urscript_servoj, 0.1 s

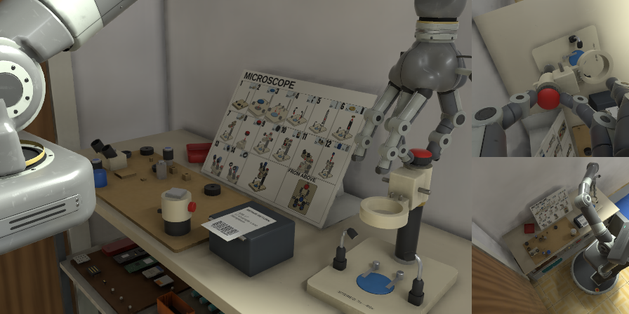R joints -2 55 -65 79 22 92 115, 586 -359 225, 0 -1 -100, -90 43 0, 31, tips 0 -31 175, 30 94 176, 0 23 177, -30 95 176. Torso joints 732. Base. Camera -163 -633 473, 70 63 -34, 67 -74 1
servoj([-0.0420, 0.9609, -1.1401, 1.3747, 0.3877, 1.6015, 2.0039])
rq_move(204)
set_thumb([0.000, -0.031, 0.175])
set_index([0.030, 0.094, 0.176])
set_middle([0.000, 0.023, 0.177])
set_ring([-0.030, 0.095, 0.176])
set_torso([0.732])
set_base([0.000, 0.000, 0.0000])

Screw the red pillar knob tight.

servoj([-0.0430, 0.9532, -1.1341, 1.3786, 0.3850, 1.5976, 1.9864])
rq_move(228)
set_thumb([0.000, -0.025, 0.173])
set_middle([0.000, 0.011, 0.174])
set_base([0.000, 0.000, -0.0002])
